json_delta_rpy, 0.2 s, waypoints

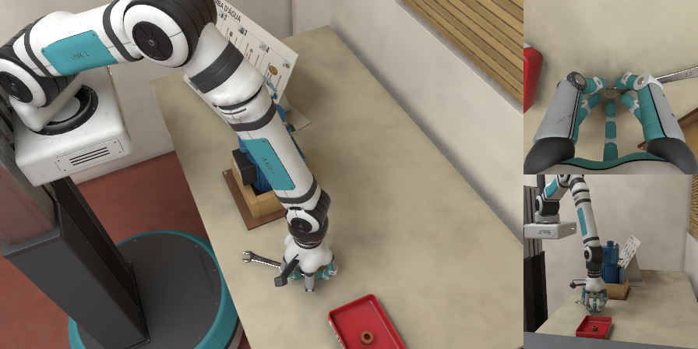R 429 -359 18, 0 0 -100, 38 92 0, 34, tips 0 -25 147, 24 -8 146, 15 20 147, -15 20 147, -24 -8 147. Base. Camera 230 -786 973, 17 60 -78, 93 -37 -8

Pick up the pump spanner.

{"arm": {"position": {"x": -0.2, "y": -0.5, "z": -3.0}, "rotation": {"roll": -0.1, "pitch": -0.1, "yaw": 0.0}, "thumb": {"thumb_x": 0.0, "thumb_y": -0.3, "thumb_z": -0.2}, "index": {"index_x": 0.1, "index_y": 0.0, "index_z": 0.0}, "middle": {"middle_x": 0.0, "middle_y": 0.1, "middle_z": 0.0}, "ring": {"ring_x": 0.0, "ring_y": -0.1, "ring_z": -0.8}, "little": {"little_x": 0.3, "little_y": 0.3, "little_z": 0.4}}}
